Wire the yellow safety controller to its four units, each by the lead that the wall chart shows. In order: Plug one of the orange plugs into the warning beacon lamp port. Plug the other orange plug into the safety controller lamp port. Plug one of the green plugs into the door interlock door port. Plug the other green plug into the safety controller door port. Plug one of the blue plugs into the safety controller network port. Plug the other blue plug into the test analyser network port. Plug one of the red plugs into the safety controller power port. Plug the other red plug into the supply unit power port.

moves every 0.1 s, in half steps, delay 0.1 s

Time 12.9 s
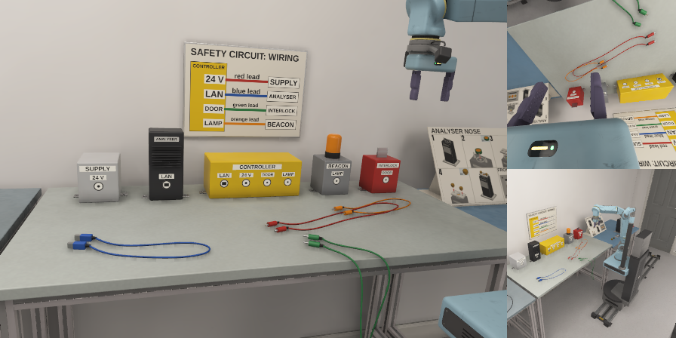C514 R592509480500600500403500474072e662469439

hold
R500496500
R500484500e500482500
R500466500e500464500
R500454500e500456500
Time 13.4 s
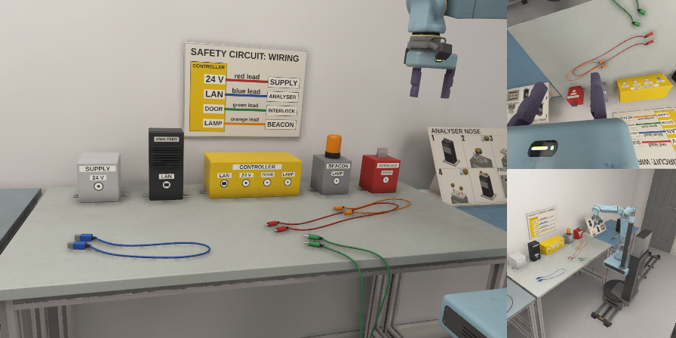C514 R592506480500600500403500474072e662467439

R500446500e498458501
R500452500e498460501
R500458500e500460500
R500462500e500458500
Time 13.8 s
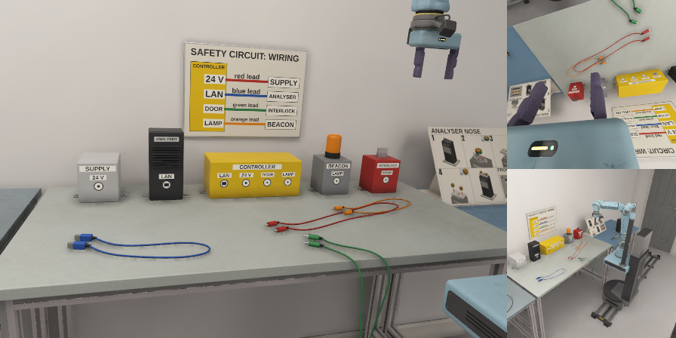C514 R592495480500600500403500474072e662458439

R500462500e500458500
R500464500e500458500
R500472500e502460499
hold
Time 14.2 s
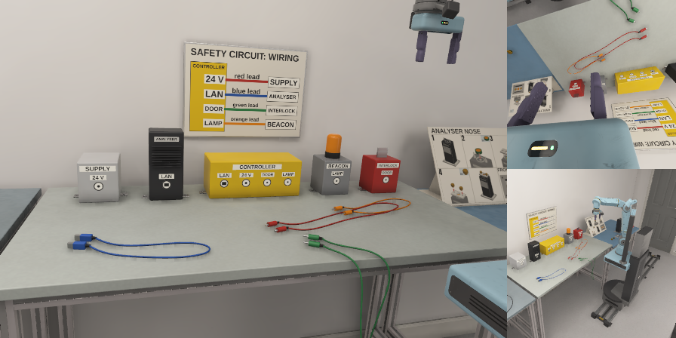C514 R592487480500600500403500474072e662449439

hold
hold
hold
hold
R497510508500494500500
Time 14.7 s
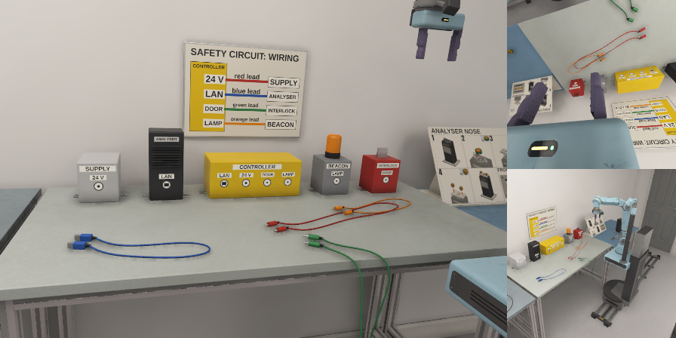C514 R592486480500600500403500474072e662446439

R496522513503486501500
R491536522505480502500
R490544528506474504500
R488552533506468504500
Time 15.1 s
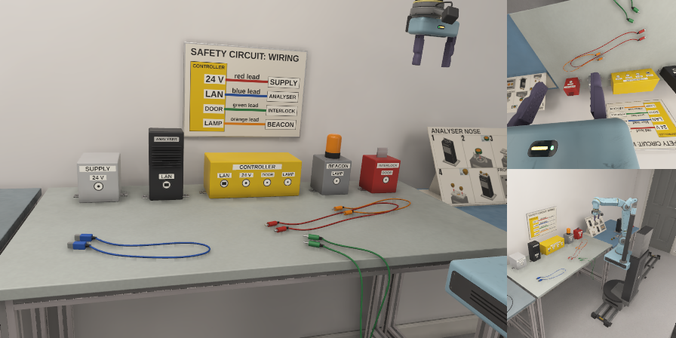C514 R591491483499600502406500465072e661446440

R489554535508466503500
R486556534509464504500
R485558537507464505460
R487558536505466506460
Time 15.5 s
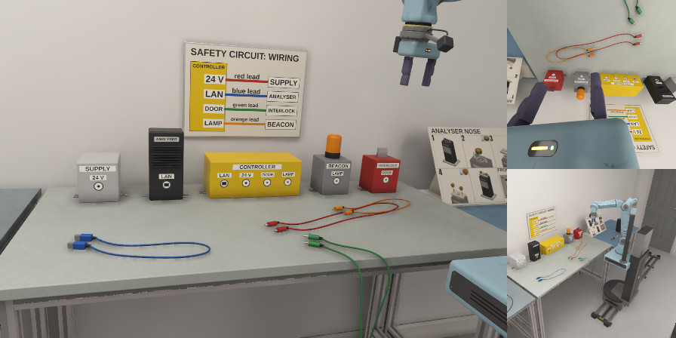C514 R588503490495600507418500442072e659447443

R487558536506464508460
R486558534506464508464
R484558535505464506500
R485558537505466506500
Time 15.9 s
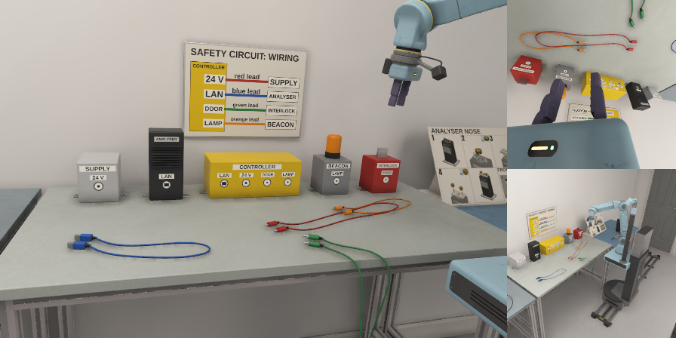C514 R585516498488599509437499422035e657448448

R484560535506464508500
R486558534505464509500
R486558534503466510500
R484560535503466510500
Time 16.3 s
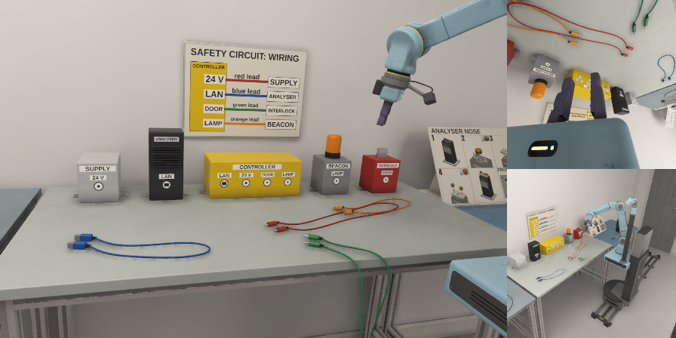C514 R581529506481598508460500408026e653450457

R484558535502466508500
R484560535502464508500
R487560536503464510500
R486560534501464511500
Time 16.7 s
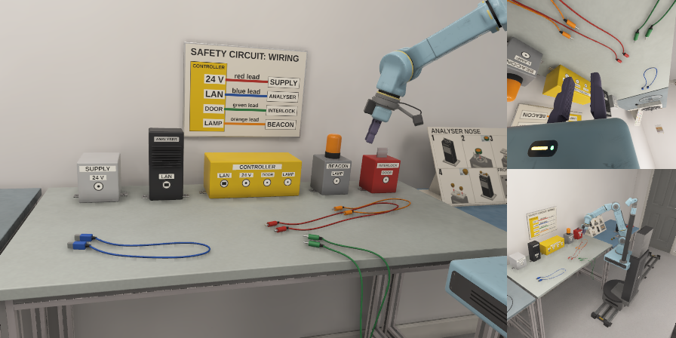C514 R578542514473596503486499401026e650455469

R484560535500466509500
R484562535500466509500
R486562534498464510500
R486560534498464510500
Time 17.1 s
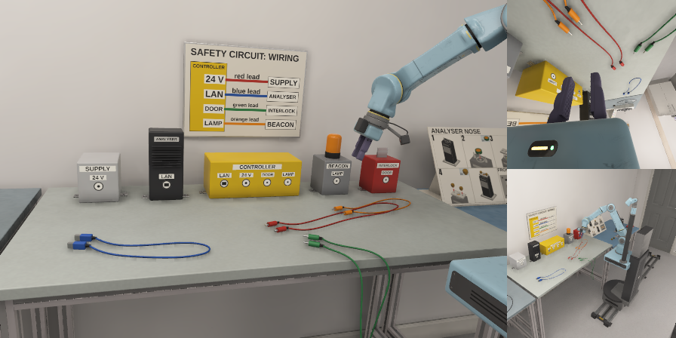C514 R575556521467594496513500401026e649463485

R487562536497466508500
R485562532497466508500
R488562529497466508500
R492560524496472506500
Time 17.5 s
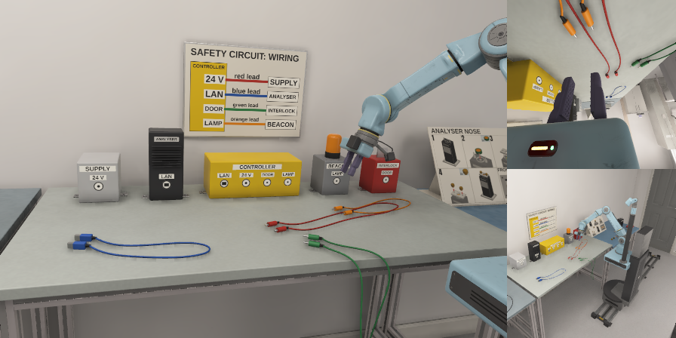C514 R572569529464592484539500408026e649476502

R493554517498478505500
R496538509499484503500
R499526503499490503500
hold
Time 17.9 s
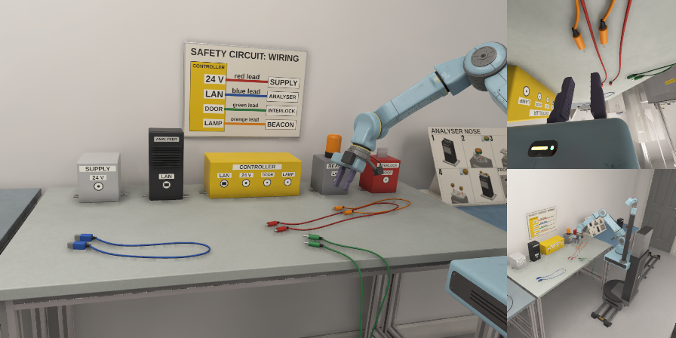C514 R570581533464590476555500416026e648488513

R502504499
R500500500
hold
hold
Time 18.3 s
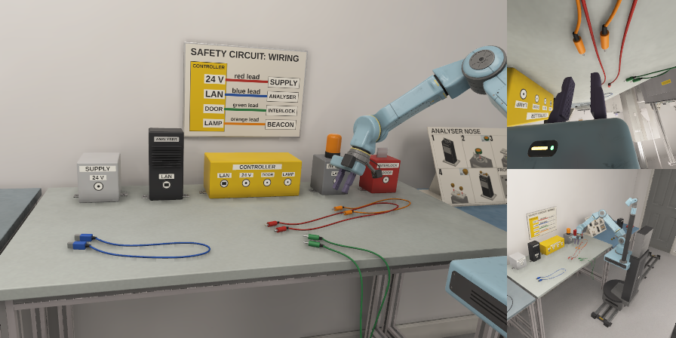C514 R570582533464590475556500417026e648490514

hold
R501516502
R504532503500502500500
R505542504500504500500
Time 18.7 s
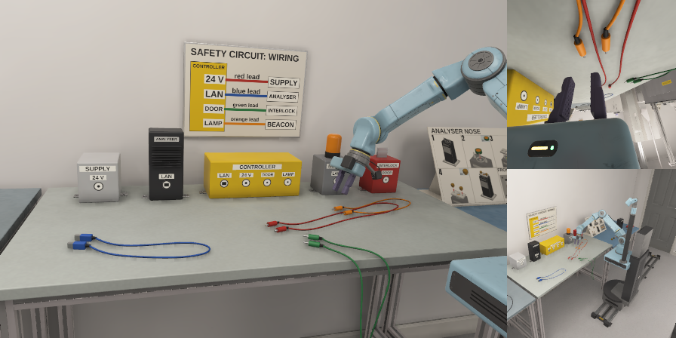C514 R570584533464590475556500417026e648490514

R505544506500504500500
R503540505
R500532504
R499524503
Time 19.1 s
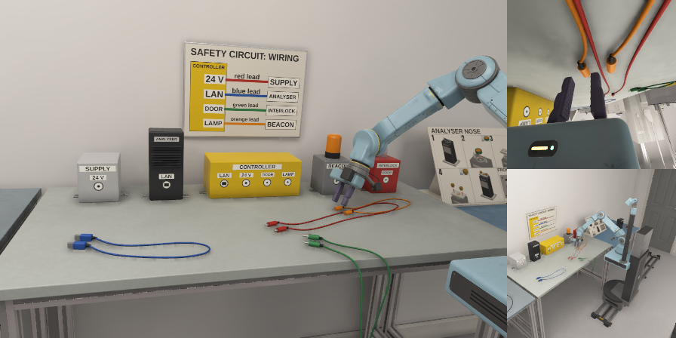C514 R571594534463590476554500416026e647496517

R499518503500500500496
R499510503
R497502504
hold
